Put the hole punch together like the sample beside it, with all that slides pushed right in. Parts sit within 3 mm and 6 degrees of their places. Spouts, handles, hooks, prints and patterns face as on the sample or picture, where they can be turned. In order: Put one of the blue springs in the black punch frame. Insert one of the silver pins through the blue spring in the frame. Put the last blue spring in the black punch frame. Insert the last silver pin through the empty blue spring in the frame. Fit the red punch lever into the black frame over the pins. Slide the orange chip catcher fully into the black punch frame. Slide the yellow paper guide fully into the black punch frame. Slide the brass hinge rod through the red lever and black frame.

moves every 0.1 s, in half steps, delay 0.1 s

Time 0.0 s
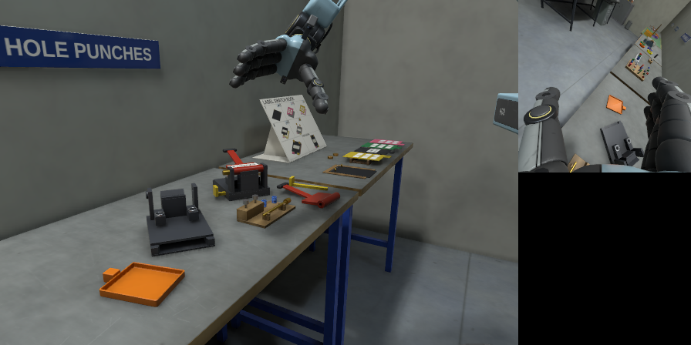C515 R513504438473546415409459507152t500408676i530590678m500590678r470590678e608387494

hold
Ri500503499r500503499
Ri500513494r500513494
Ri500520490r500520490
Ri500528482r500528482
Ri500522485r500522485
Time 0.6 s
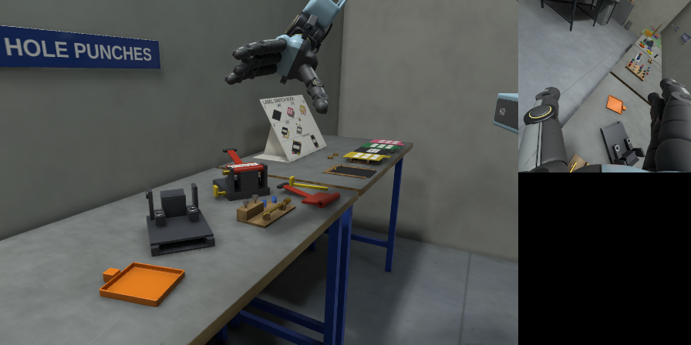C515 R513504438473546415409459507152t500407676i530614666m500590678r470614666e608387494

Ri500515489r500515489
Ri500507494r500507494
hold
hold
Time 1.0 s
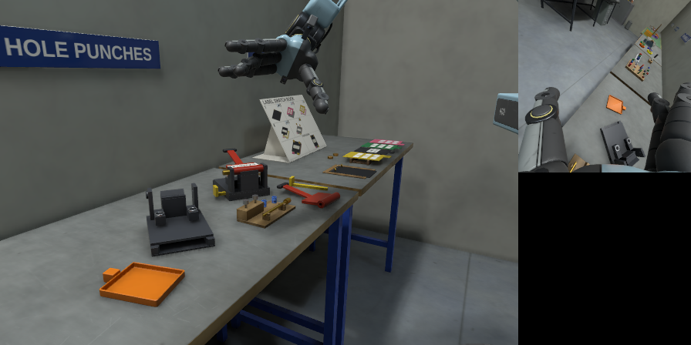C515 R513504438473546415409459507152t500407676i530621660m500590678r470621660e608387494

R497506506502492498500t500504500m500497500
R494516518504482496500t500507500m500493500
R489528529507468495500t500510500m500490500
R487536537509458495500t500511500m500490500
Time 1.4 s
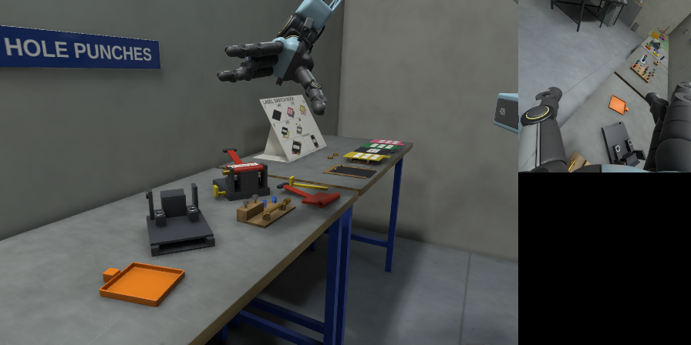C515 R512507442486548414408461494146t500414676i530621661m500583679r470621661e602392495

R484544541511452495500t500510499m500490499
R486546541513450493500t500508499m500490499
R486546541513450493500t500506499m500489499
R487546537512450495500t500506500m500489500
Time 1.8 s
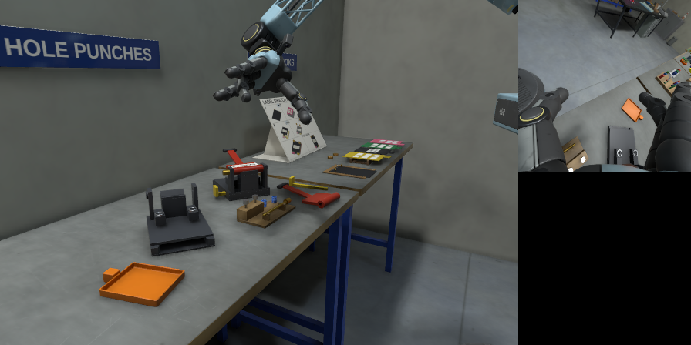C515 R510516451518555419415467458122t500425676i530621661m500570678r470621661e587407497

R487548535514450499500t500507500m500489500
R487546535514450499500t500508500m500489500
R487544533514450499500t500508500m500489500
R487546531514448501500t500509500m500489500
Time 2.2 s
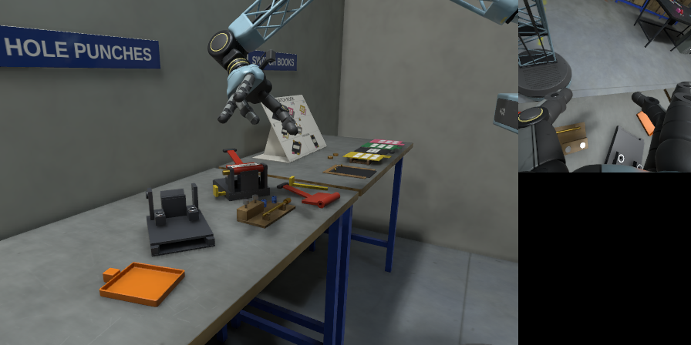C515 R507528460549563439440474425098t500433676i530621661m500555678r470621661e573422492

R489548531512448503500t500509500m500488500
R489546529512450503500t500509500m500488500
R491546529512450505500t500509500m500488500
R491546529511448507500t500509500m500488500e466536451
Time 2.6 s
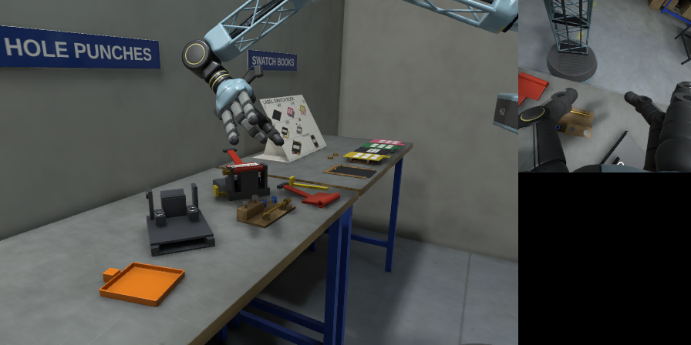C515 R506538468564569466473479406075t500443676i530621661m500541678r470621661e563435485

R491548529511448509500t500509500m500488500
R491548527511450509500t500509500m500488500
R493548530511450509500t500510500m500489500
R495548530509448511500t500512500m500496500
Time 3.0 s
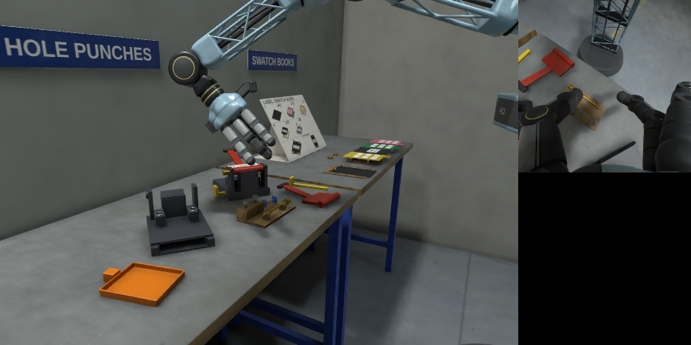C515 R504547474567574492505485401054t500452676i530621661m500529678r470621661e558440476

R495546528507448513500t500512500m500496500
R495546530507448513500t500512500m500496500
R497548530505448512500t500512500
R497550530503450512500t500512499
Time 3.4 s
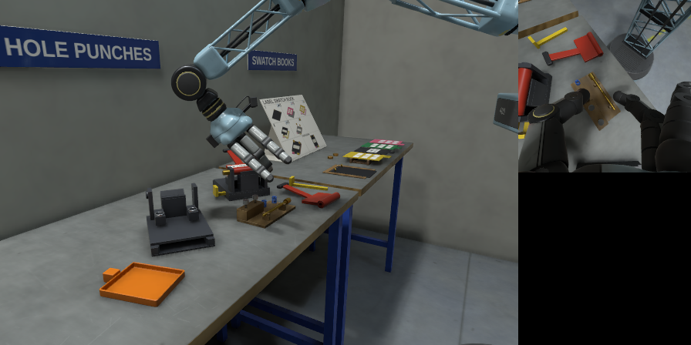C515 R503558481558579519542491410036t500465676i530621661m500524678r470621661e557438471

R497550530501450514500t500504499m500494499
R497550530501448514500t500511497i500501499m500482494r500501499
R499552528501452514500t500502500i500504496m500501500r500504496
R504556526499458512500i500504496m500502500r500504496
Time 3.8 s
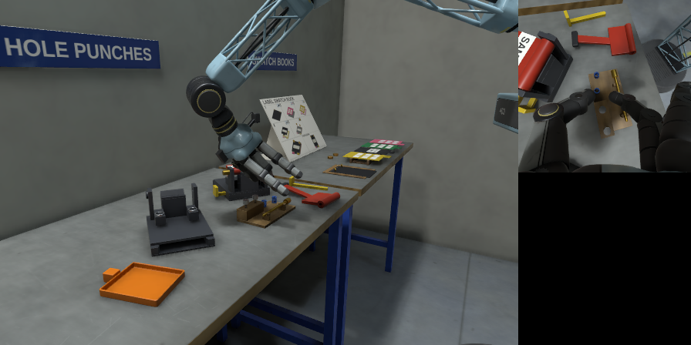C515 R502569488540583538572497431016t500474675i530620661m500513675r470620661e559434469

R506554523497470510500t500500501m500510503
R507544517t500501501
R505528509500496502500
hold
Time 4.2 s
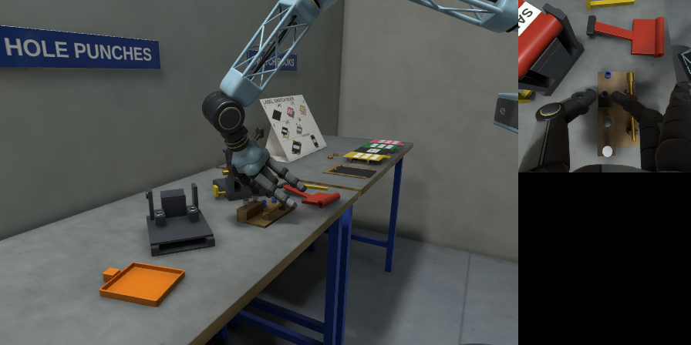C515 R503579492532585543581499441025t500474676i530620661m500522678r470620661e558435470

hold
R500500500
hold
hold
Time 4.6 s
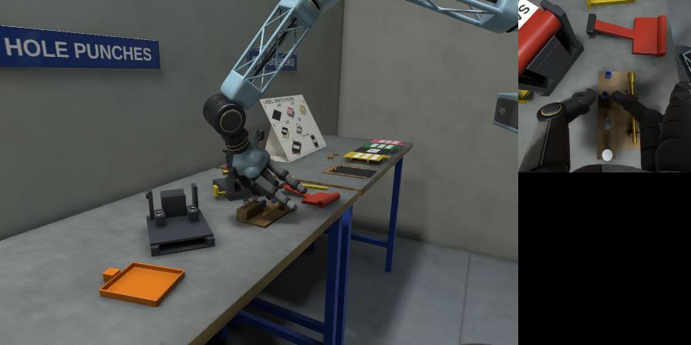C515 R503579492531585543581500441025t500474676i530620661m500523678r470620661e558436470

hold
R502512500
R504524500500498500500t500502500m500499500
R504528502t500505500m500496500
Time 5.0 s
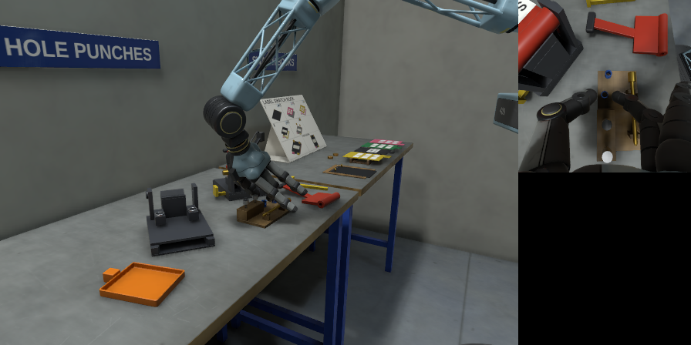C515 R503582492531585543581500442025t500475676i530620661m500523678r470620661e558437470

R504522504t500505500
R504514504t500505500m500496500
Rt500505500m500496500
Rt500505500m500496500
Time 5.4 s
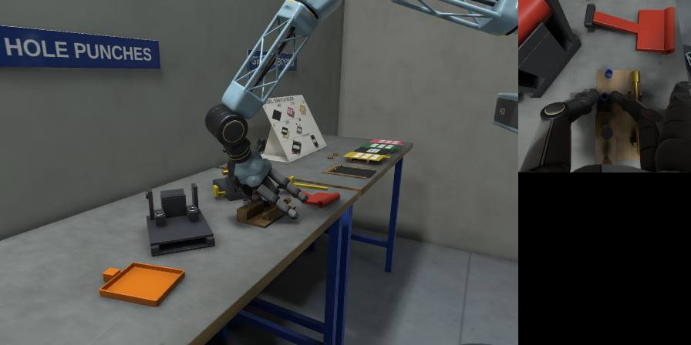C515 R504585493531585543581500442015t500480676i530620661m500518678r470620661e557439470

R500496498t500505500m500496500
R500484500t500502499m500497499
R500468500t500505498i500502498m500492497r500502498
R498456498t500508496i500498501m500486494r500498501
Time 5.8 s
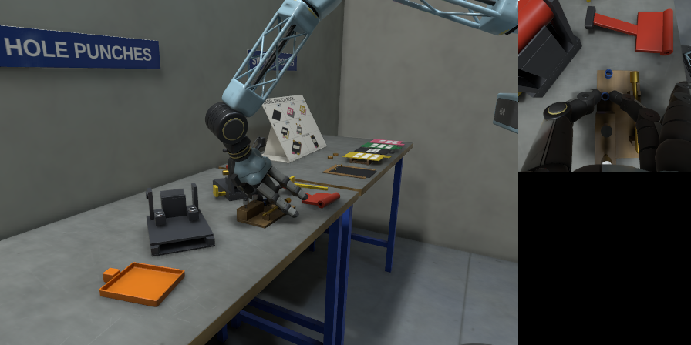C515 R504582493531585543581500442012t500482676i530619662m500517678r470619662e558437470

R494448495500498500500i500495504m500486494r500495504
R483444486500490498500t500509496i500494504m500485494r500494504
R468438477500484498500i500496503r500496503
R449436463500478498500t500509497i500498502r500497502
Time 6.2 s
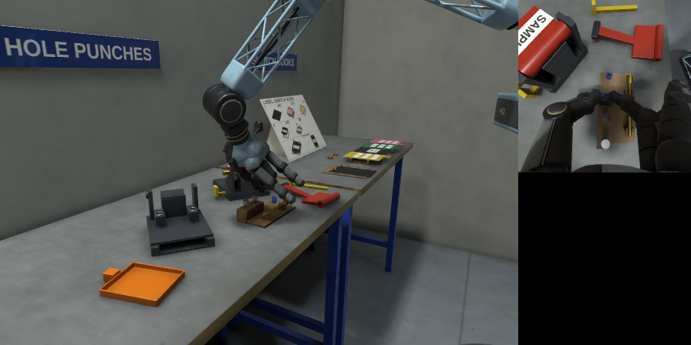C515 R500570490528585545585499448010t500483675i530609670m500516677r470609670e561429468

R434436454500474498500
R425444445498472498500
R421456443498470498500i500498501
R419468440500470498500i500496502r500502498
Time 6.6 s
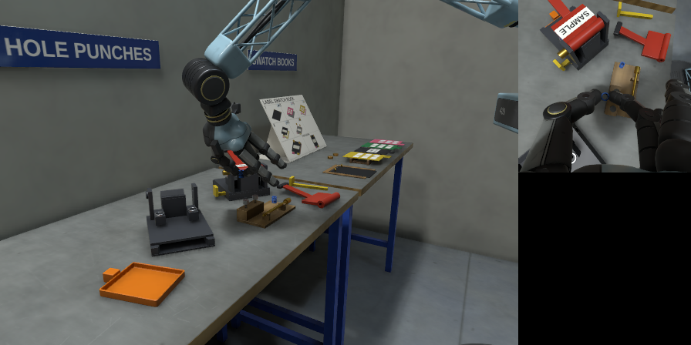C515 R482557477518585549595497469010t500483676i530608670m500516677r470605672e560429461

R415476438500470500500
R413486438500470500500i500496502
R413494440500470500500i500495503
R413502436500470500500
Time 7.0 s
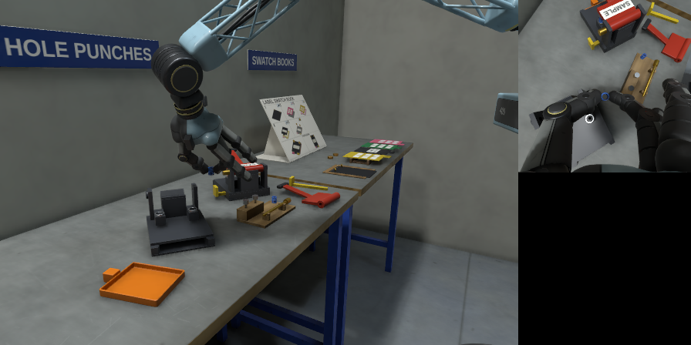C515 R463554464508585552599496491010t500483676i530602673m500516677r470602674e555437452

R413508438502470500500i500495502
R415520440502470500500
R421532443500472500500
R442548459500478500500i500496501
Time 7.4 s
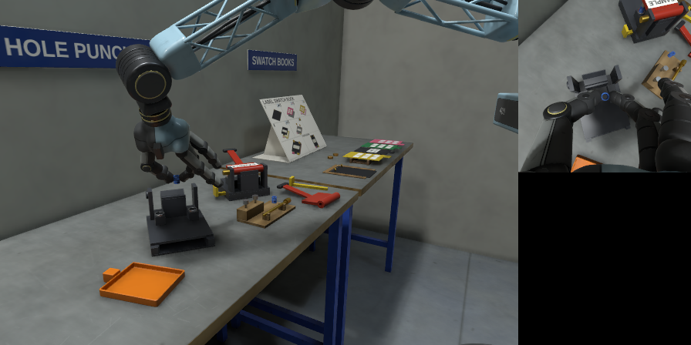C515 R447557453500585553599494509010t500483676i530598675m500516677r470602674e550454442

R464560475500486502500
R483556488
R494544497
R500524502
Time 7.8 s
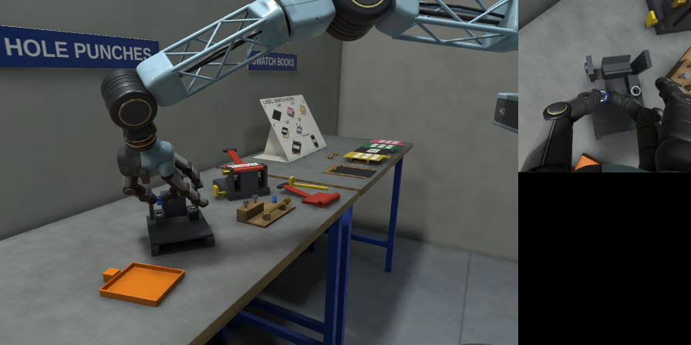C515 R441568449496585553599495515010t500483676i530594676m500516677r470602674e548466438

hold
hold
hold
hold
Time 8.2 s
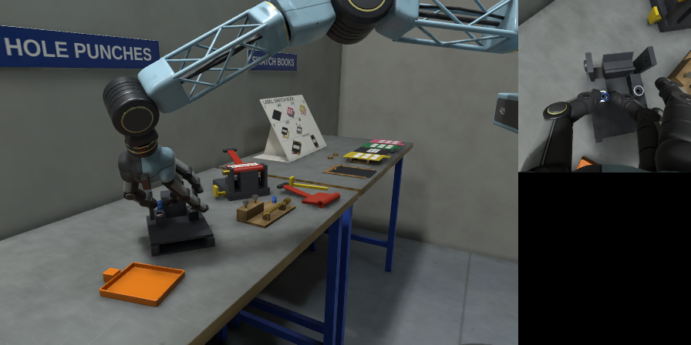C515 R442570449496585553599495515010t500483676i530594676m500516677r470602674e548466439

R498506502500498500500
R496512504
R496516504
R498512502500500502500
hold
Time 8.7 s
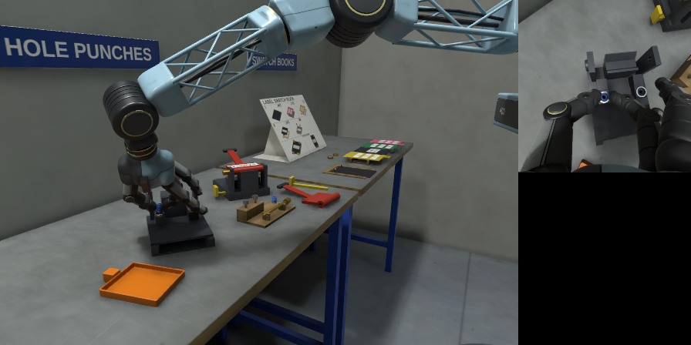C515 R441572450495585553599496516010t500483676i530594676m500516677r470602674e547469439

R502502500
R500502500
hold
Rt500506498m500489496r500505497
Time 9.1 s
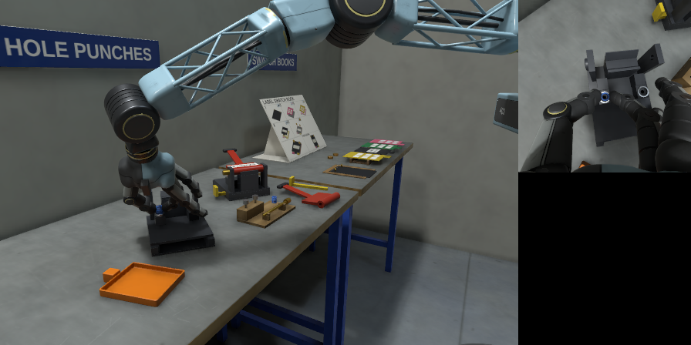C515 R441573450495585553599496516010t500483676i530594676m500516677r470602674e547469439

R502500500500498500500t500502499m500496499r500502499
R502500500500494500500t500499500m500501500r500501500
hold
Rt500499500m500501500
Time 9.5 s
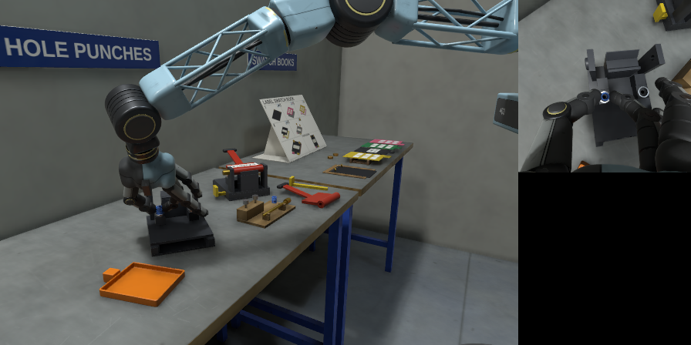C515 R441573450493585553598496519013t500482676i530594676m500518678r470603674e548467439

Rt500499500r500498501
R500496500t500496500i500506498m500503500r500503498
R500482496500502500500t500492500i500513494m500506500r500510494
R503466492t500498500i500519490m500501500r500515490
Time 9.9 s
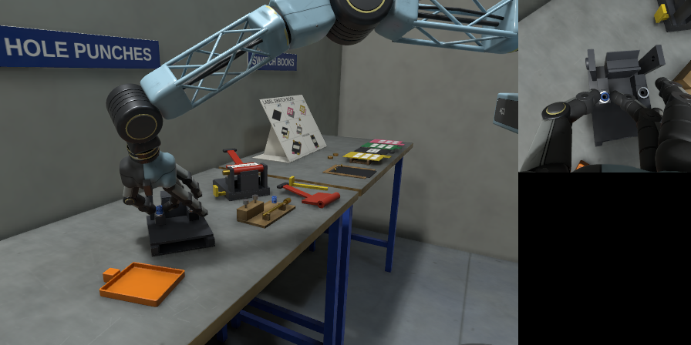C515 R441572450493585553598496519017t500480676i530597675m500519678r470603673e548466439

R517454493500502500500t500496500i500518489m500503500r500516489
R534450503502500500500i500515489m500502500r500512490e515424515
R551462517504496502500i500511491m500502500r500506495e520408526
R564480524506494503500i500508494r500505496e526406526
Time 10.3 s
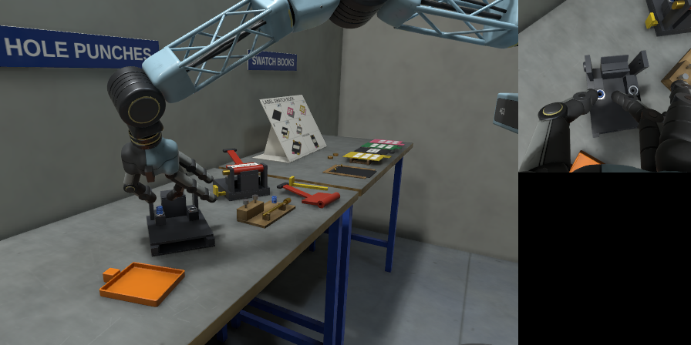C515 R446563449493584554598497519025t500475676i530618663m500523678r470618663e551451442

R574490527506492503500t500499500i500505496
R581494532506492503500i500502498r500505496
R589496536508492503500r500503497
R593498537508490503500i500501499r500502498
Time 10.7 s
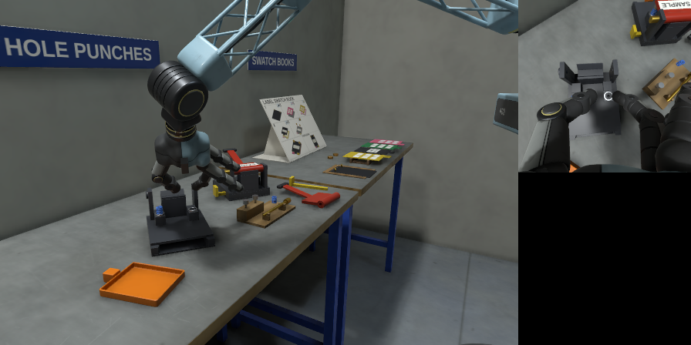C515 R462561456487581557597499525026t500474676i530623659m500523678r470623659e558431445

R597502537508490503500i500504496r500503497
R599506539508490503500
R595512537508490503500i500504496
R579526533506492501500
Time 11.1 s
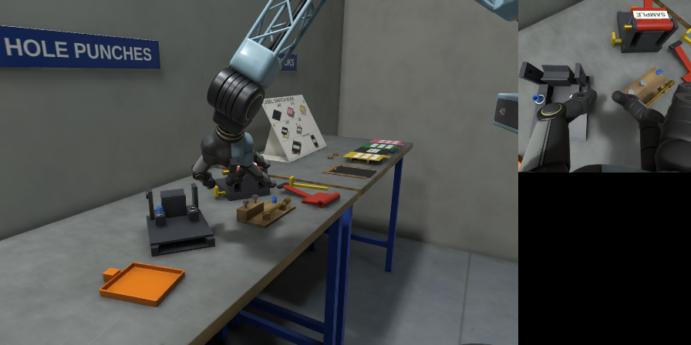C515 R486562465478577561594501534026t500474676i530622659m500523678r470622659e566417443

R558538529504494500500i500503497
R526540524504498500500
R507534517i500503497
R499520506i500503497
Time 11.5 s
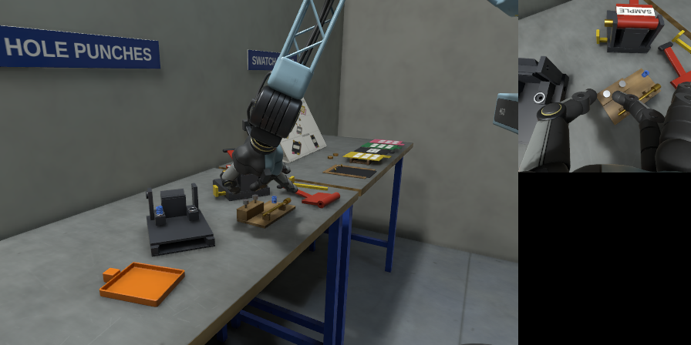C515 R494569470476575562593500536026t500474676i530621660m500523678r470622659e565418441

hold
R500498500
Re499500510
Ri500503497
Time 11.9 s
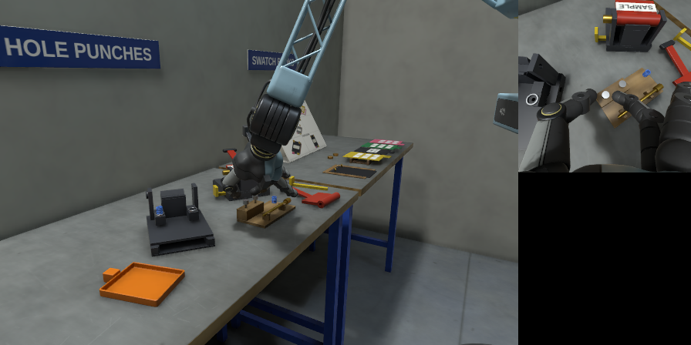C515 R493571470476575562593500536026t500474676i530621661m500523678r470622659e564419442

hold
hold
R500502500i500503497
R502510504
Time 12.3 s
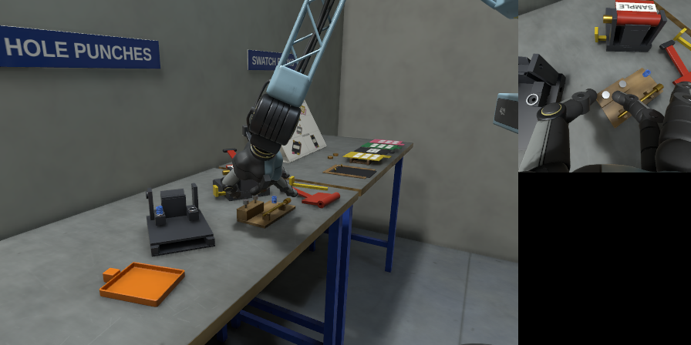C515 R493571470476575562593500536026t500474676i530620662m500523678r470622659e564419442

R503520508i500503497
R501524508i500503497
R499524508498498500500t500502500i500506494m500498500r500503498
R499520506t500505500m500495500
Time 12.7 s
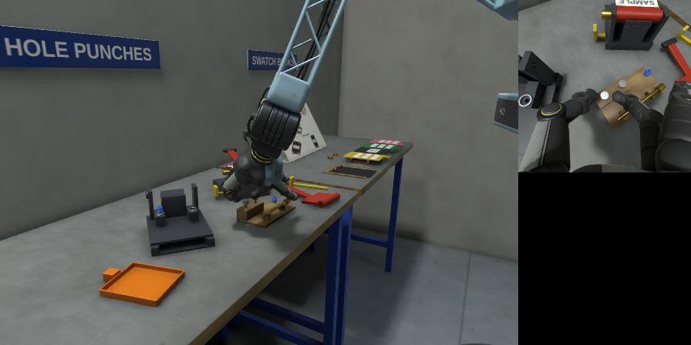C515 R494576472476575561593500536026t500474676i530617663m500523678r470623659e562422443

R499516506
R498510504t500505500m500495500
Rt500505500m500495500
Rt500505500m500495500
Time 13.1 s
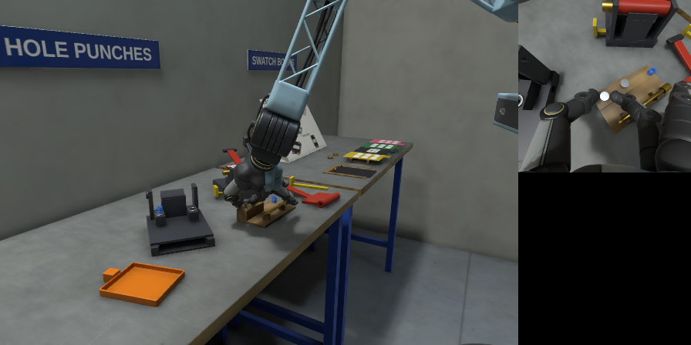C515 R493578473476575561593500536015t500480676i530619662m500518678r470624657e562424443

R502496500t500502500m500498500
R500482500t500503499i500505495m500494498r500499501
R500466500t500506497i500502499m500489495r500494505
R500454500t500509496i500497502m500484493r500493506
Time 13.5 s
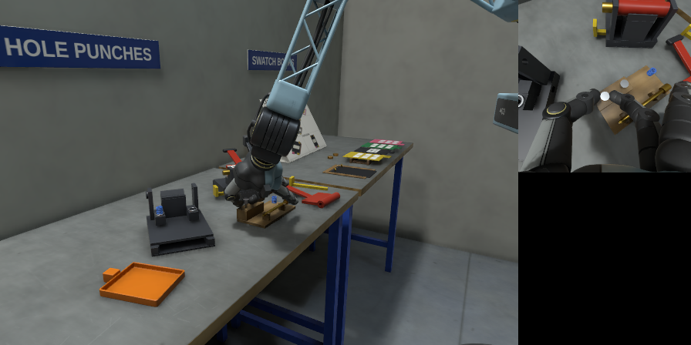C515 R493574473476575561593500537012t500481676i530619662m500516678r470623658e563421443

R500452500i500494505m500486494r500492506
R496450498500502500500t500510496i500492506m500485494r500492506
R489452493i500492506r500492506
R463456483500506500500i500493505r500492505
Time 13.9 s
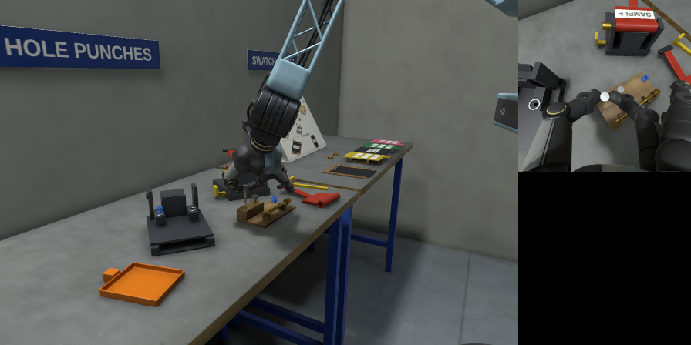C515 R492564472476575561593500536010t500482675i530612668m500516678r470613666e568414444

R436462472500510498500t500509497i500495503r500492505
R415468462500512498500r500492505
R408472455502512498500i500498501r500492505
R404476453502510500500i500496502r500492505
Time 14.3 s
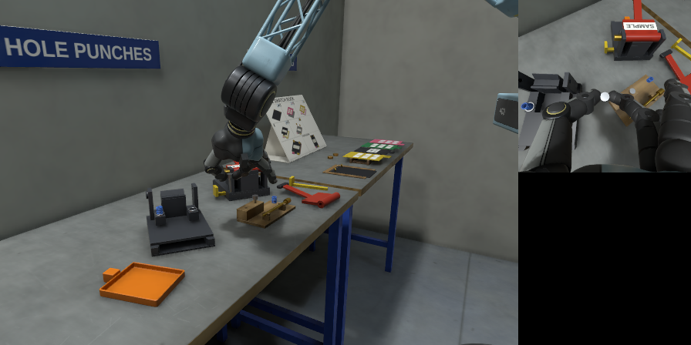C515 R476556465482575563596499528010t500482676i530606671m500516678r470604672e563421443

R402482453500510500500i500495503r500492504
R405488457500510500500e461582486
R411492460502510500500i500496502e465588483
R421498465502508502500i500498501r500497501e468588473
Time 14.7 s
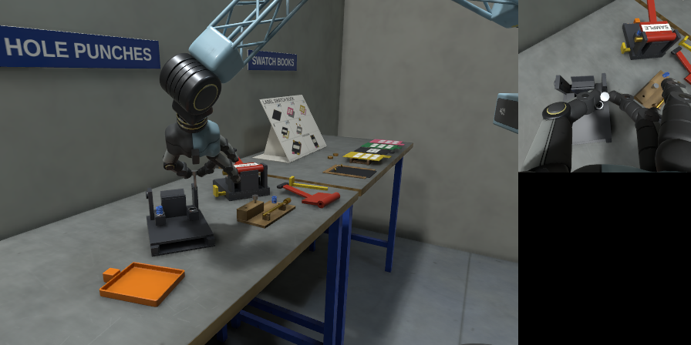C515 R458553456488576564598497521010t500482676i530602674m500516678r470597675e555438439

R431506468500506502500e469590465
R438514472502506502500i500498501e475596466
R459524482
R483534492
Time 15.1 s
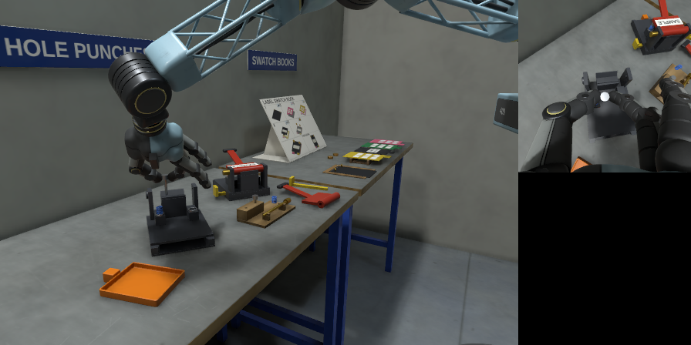C515 R443555450492575565599497515010t500482676i530600675m500516678r470594676e550458433

R496522500
R500508502500500502500
hold
hold
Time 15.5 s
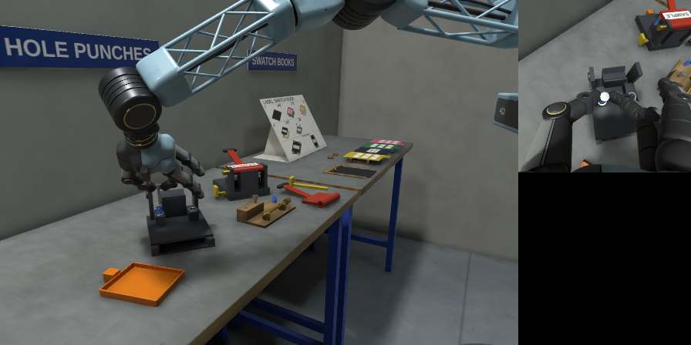C515 R442560449492575565599498515010t500482676i530599675m500516678r470594676e549461432

hold
R498500502
R496502504
R496506504
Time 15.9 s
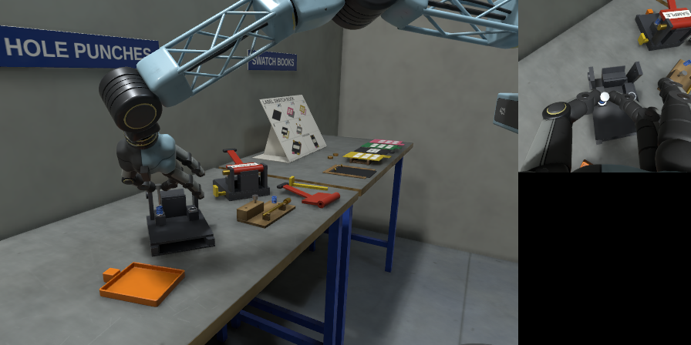C515 R442560449491575565599498515010t500482676i530599675m500516678r470594676e549461432

R498508504
R500510502
R500510500500498500500
R500510500
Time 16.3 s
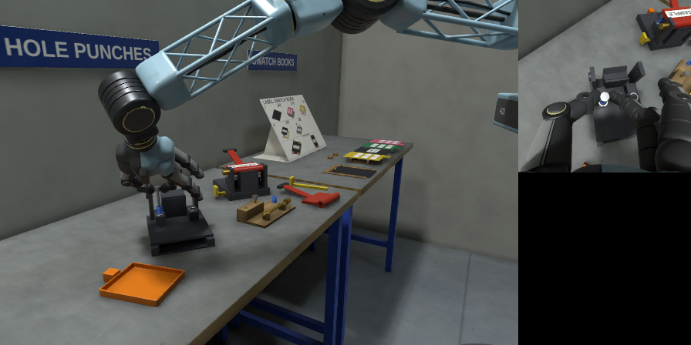C515 R441562450491575565599498516010t500482676i530599675m500516678r470594676e549463432

R500508500
R500510500
R500510500
R500510500
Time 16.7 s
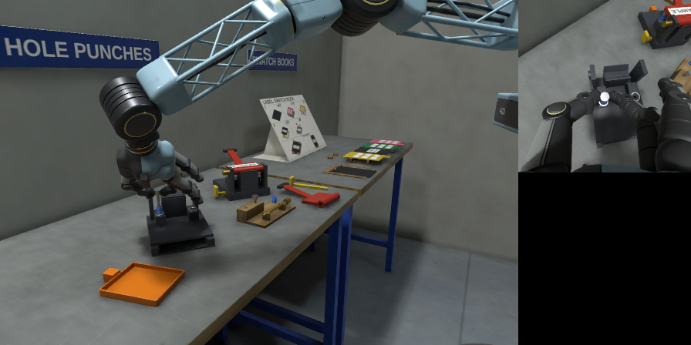C515 R441564450491575565599498516010t500482676i530599675m500516678r470594676e549464432

R500510500
R502510500
R502510500
R500510500
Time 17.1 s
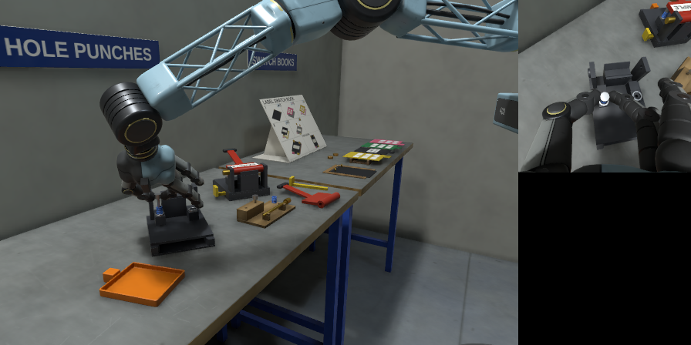C515 R441566450491575565599498516010t500482676i530599675m500516678r470594676e548466432

R500510500
R500510500
R500508500
R500510500
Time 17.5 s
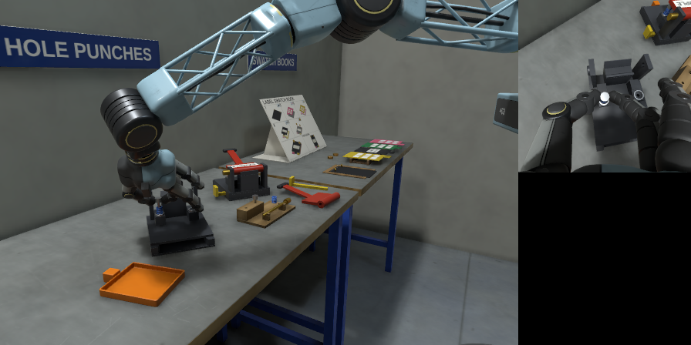C515 R441568450491575565599498516010t500482676i530599675m500516678r470594676e548468432

R500510500
R502510500
R502510500
R500508500
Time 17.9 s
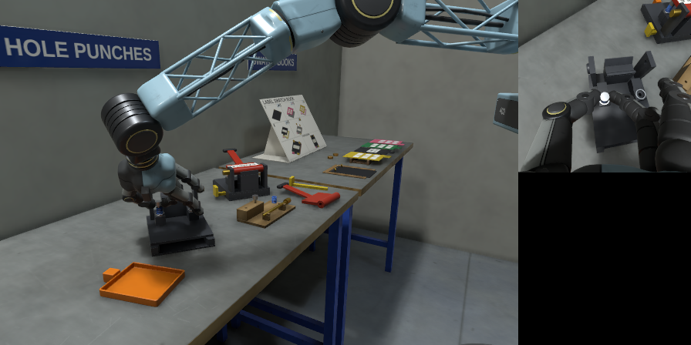C515 R441571450491575565599498516010t500482676i530599675m500516678r470594676e548469431

hold
hold
R502500502498498500500t500507497m500488495
R502500502500496500500t500503499m500495498
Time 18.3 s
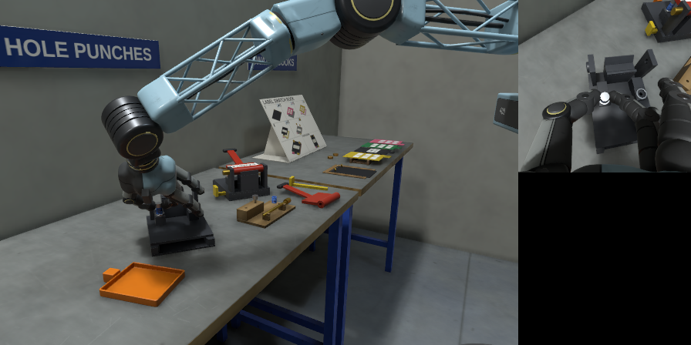C515 R441571450491575565599498516010t500482676i530599675m500516678r470594676e548469432

R502502500500496500500t500499500m500501500
hold
R500500500t500499500
R500498500t500499500m500501500
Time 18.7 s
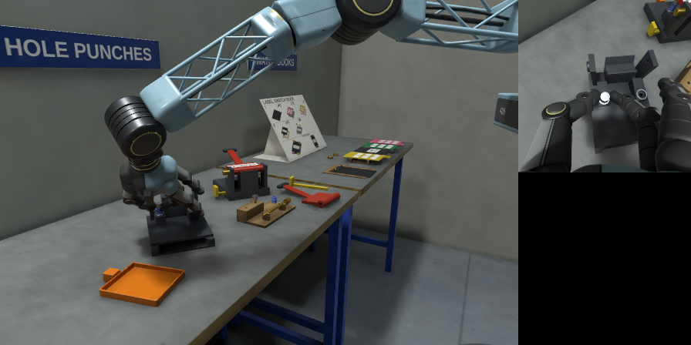C515 R441571450489575565598498518014t500481676i530599675m500518678r470594676e548468432

R501482494500502500500t500497500m500502500
R503466490t500498500m500501500
R512448495498504500500t500495500i500503498m500504500r500504498
R527442509496506500500i500514491r500515492e510432525
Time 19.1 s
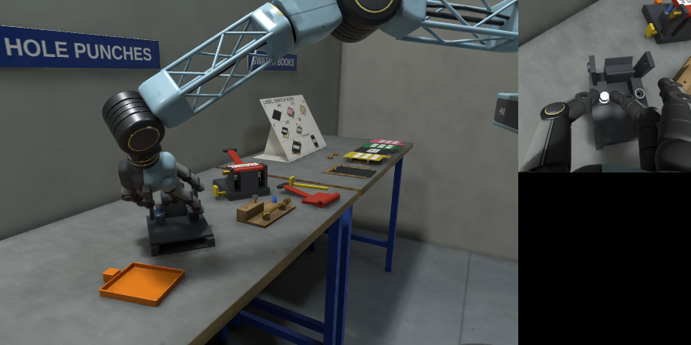C515 R442565448491576565599498517018t500478676i530599675m500520678r470595676e549463432

R547446530492506499500i500520487r500517491e512410561
R566456550490506497500m500502500r500521487e523396580
R577468561488506499500t500499500i500513490r500517488
R583484562486506499500i500508493r500512491
